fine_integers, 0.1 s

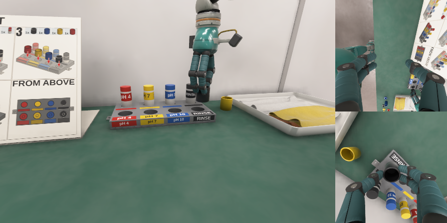R 604 -209 912, -1 -1 -100, -71 71 0, 30, tips 0 -24 145, 12 23 146, -12 23 146. L 369 249 1152, 0 1 -100, 100 -1 0, 64, tips 0 41 145, 12 -40 147, -12 -40 147. Base. Head -12 20. Camera 193 -19 1001, 92 -20 -34, -21 -98 0
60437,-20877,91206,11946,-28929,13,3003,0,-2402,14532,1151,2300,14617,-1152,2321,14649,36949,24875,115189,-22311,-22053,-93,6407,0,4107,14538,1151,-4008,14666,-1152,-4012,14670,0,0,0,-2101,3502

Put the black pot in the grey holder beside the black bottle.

61655,-20189,89595,11970,-29000,72,1503,0,-1324,14231,1151,1532,14416,-1151,1450,14432,36936,24857,115190,-22314,-22055,-80,6487,0,4135,14540,1152,-4053,14691,-1151,-4058,14695,12,21,-1,-2099,3502
